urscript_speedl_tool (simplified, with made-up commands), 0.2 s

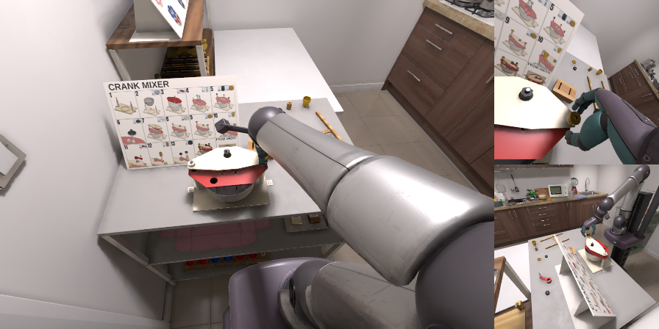R 49 478 412, 0 100 -2, 21 2 98, 42, tips 15 18 124, 24 76 126, 6 76 126, -10 40 66, -21 39 60. Base. Camera 634, 0 78 62, 100 0 0

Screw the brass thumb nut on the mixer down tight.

speedl(in_tool([-0.002, -0.006, 0.002, -0.01, 0.03, -0.66]), a=5)
rq_move(142)
set_thumb([0.000, 0.000, 0.000])
set_index([0.000, 0.000, 0.000])
set_middle([0.000, 0.000, 0.000])
set_ring([0.000, 0.000, 0.000])
set_little([0.000, 0.000, 0.000])
set_base([0.000, 0.000, 0.00])
